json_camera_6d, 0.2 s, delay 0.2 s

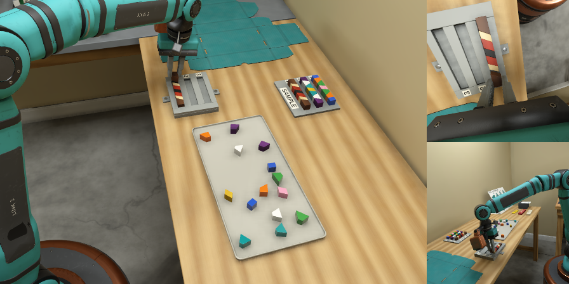R -118 -213 1167, -16 70 69, -96 5 -28, 18. Camera 758, 0 -69 -73
{"arm": {"position": [-0.118, -0.213, 1.167], "rotation": [0.228, 0.708, -0.669, -0.960, 0.048, -0.277], "gripper": 0.018}}

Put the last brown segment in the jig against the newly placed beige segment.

{"arm": {"position": [-0.117, -0.212, 1.166], "rotation": [0.228, 0.708, -0.669, -0.960, 0.048, -0.276], "gripper": 0.013}}
